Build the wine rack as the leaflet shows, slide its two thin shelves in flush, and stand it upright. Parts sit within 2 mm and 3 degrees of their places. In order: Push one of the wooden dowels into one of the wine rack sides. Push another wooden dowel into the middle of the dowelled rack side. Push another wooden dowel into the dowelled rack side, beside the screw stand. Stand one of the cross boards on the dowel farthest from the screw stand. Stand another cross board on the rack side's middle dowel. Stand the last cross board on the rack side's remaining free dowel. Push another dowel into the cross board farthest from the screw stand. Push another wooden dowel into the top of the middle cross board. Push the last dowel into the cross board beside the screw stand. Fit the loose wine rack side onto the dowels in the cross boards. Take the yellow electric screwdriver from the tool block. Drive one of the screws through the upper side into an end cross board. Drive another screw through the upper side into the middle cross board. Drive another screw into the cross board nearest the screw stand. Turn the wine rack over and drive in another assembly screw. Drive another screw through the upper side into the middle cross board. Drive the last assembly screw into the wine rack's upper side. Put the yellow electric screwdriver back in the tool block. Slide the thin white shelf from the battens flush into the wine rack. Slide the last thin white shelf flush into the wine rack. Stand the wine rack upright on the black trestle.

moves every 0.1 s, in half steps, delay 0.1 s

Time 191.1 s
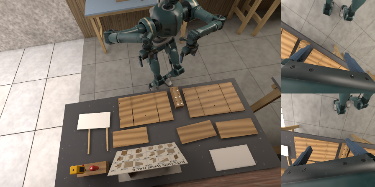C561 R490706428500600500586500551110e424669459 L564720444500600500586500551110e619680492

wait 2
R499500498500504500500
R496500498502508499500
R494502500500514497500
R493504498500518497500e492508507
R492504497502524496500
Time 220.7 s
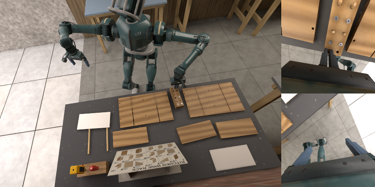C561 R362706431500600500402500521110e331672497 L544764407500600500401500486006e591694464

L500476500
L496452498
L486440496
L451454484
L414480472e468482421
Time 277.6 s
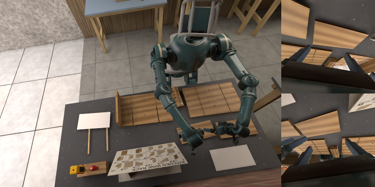C561 R552737309513589543403520487108e509681351 L593752318469589534407479469110e638695369

R500582500 L503524500
R501580502 L503524500
R503574500 L501522502
R500548500 L501514502
R500518500 L501506502
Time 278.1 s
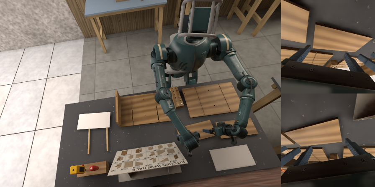C561 R553757310513589544403521487108e510692351 L593758318469589534407479469110e638698369

hold
hold
hold
R504522507 L498526501
R508544515 L498552504500498500500
R506552513 L498562504
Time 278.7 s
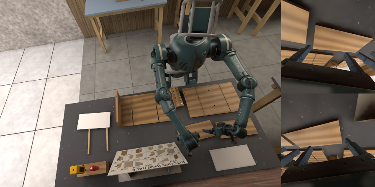C561 R553759310513589543403521487108e510694351 L593760319469589533407479469110e638699369

R504544505 L498550501
R501538502 L498538501
R500530500 L500532500
R500518500 L499518498
R500506500 L499510498
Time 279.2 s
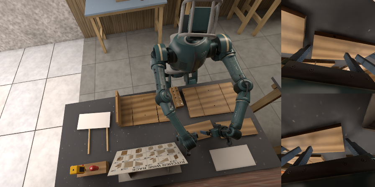C561 R554770312513589544403521487108e511700351 L593772319469589534407479469110e636705369

hold
hold
R502500499
R511500501 L489504496
R521500503 L478502496
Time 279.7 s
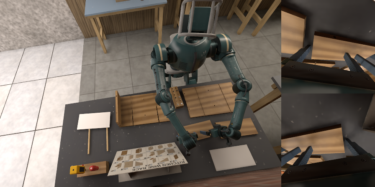C561 R554771312513589543403521487108e511700351 L593772319470589534407481468110e635705369

R522502504501498502500 L472500495
R520500504 L475500496
R522500504500500497500 L476498497
R524498506 L475498498
R524496506 L475496498
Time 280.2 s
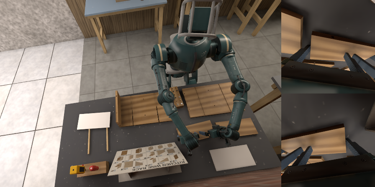C561 R555772312510590543402517486110e515701351 L592772319472590534407483469110e632705368

R522492507 L475492498
R524490509 L475490498
R525490507 L475486498
R525492507
hold
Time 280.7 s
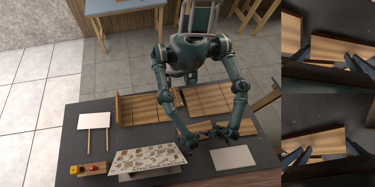C561 R555770312509590543402516486110e514700351 L592772319472590534406483470110e632705368

hold
hold
R522496507501502492500 L475492498495498507500
R521492508496502490500 L470488499492498507500
R516488510491502489500 L469484501488498505500
R513486512487502488500 L464482502481498503500
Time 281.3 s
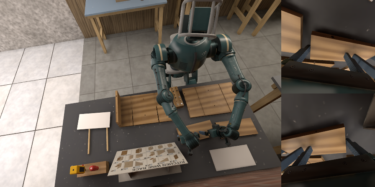C561 R555770312509591541402516485110e512698351 L591771319473591533406483470110e634704368

R509484516480502486500 L461482505476498503500
R506482516474502486500 L458478507470498502500
R503478519470500484500 L454476508466498501500
R500476518469500482500 L454474508463498500500
R500476518469500482500 L455476510463500500500
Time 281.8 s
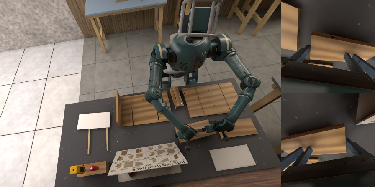C561 R551767314513597521403517482110e493687352 L587768320478597513405482474110e644697371

R499478517467500484500 L455476510463500500500
R497478518467500484500 L455476510463500500500
R495478518467498484500 L457476509462500502500
R495480518466498485500 L458478510460500500500
R495482518466498485500 L458480510462502499500
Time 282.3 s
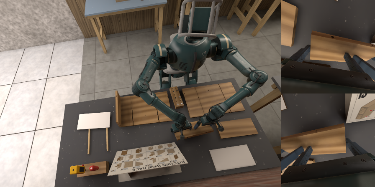C561 R545762316521597491405518476109e476676358 L581763323485597483404482480110e649689373

R495484518466498485500 L460482509462502499500
R495484518466496485500 L460482509462502499500
R495486518466496485500 L460484509462502499500
R493488519466496485500 L460484509462504499500
R492490518467496486500 L460486509463504498500
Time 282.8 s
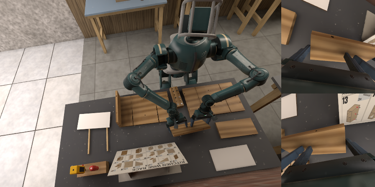C561 R539759319528588461406516470109e464672366 L575760326491588453402483486110e646683372

R492492518467494486500 L461486510463504498500
R493494517467494486500 L461488510460504497500
R492494518465494488500 L461490510460504497500
R484478506459490493500 L460492509463504498500
R497470500467492492500 L463492509463504498500
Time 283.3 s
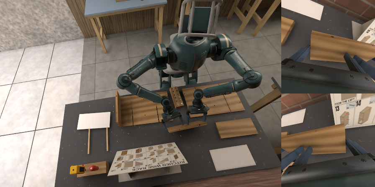C561 R533758322533570437407513466109e450685375 L569759328497569428401487492110e638686369

R509500513489494491500 L468494509469504498500
R514516519503496492500
hold
hold
R521496508
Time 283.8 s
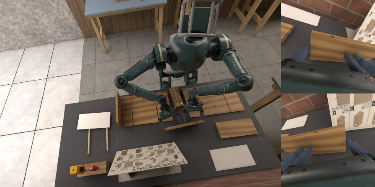C561 R530757322535561429407512465110e443699383 L566759330500555416401490493110e630690367

Re498530510
R511496506 L491492502
R491494502 L511490506
R485492498 L521492506
L518498503
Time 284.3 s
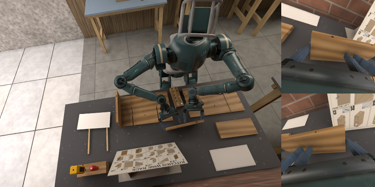C561 R530757323537561430408513463108e441702386 L566758330498555416401488495110e632690367

R494484500 L507482502e505482503
R496452501 L502450506e512460505
R496426501 L502426509e514446509
R496418501 L504420510
R490432501505502503500 L511432506499502493500
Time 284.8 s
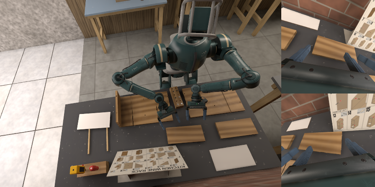C561 R527748322539560430409514461108e438698390 L569749332496554416401487496110e636683369

R483456502515502505500 L523450501503506482500
R473468502528504510500 L537460497505512469500
R463468506540506515500e506460492 L552456492507516457500e526428530
R458460510548508519500 L562448491509518450500e529420539
R455456513551508519500 L567444492510518448500e530422546
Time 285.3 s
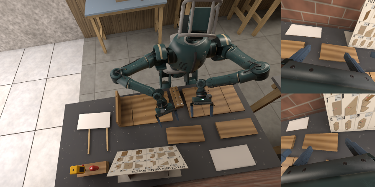C561 R521736323531575441407513466108e438691391 L576735332501557418400508504110e642668374

R455452513551508519500 L567444492512518447500e529430549
R455446513551508519500 L569442490513518446500e529434552
R457440511551508519500 L570440492516518449500e529440554
R455434510550508520500 L573440492516518451500e530448556
R456426507550506520500 L573440492517516453500
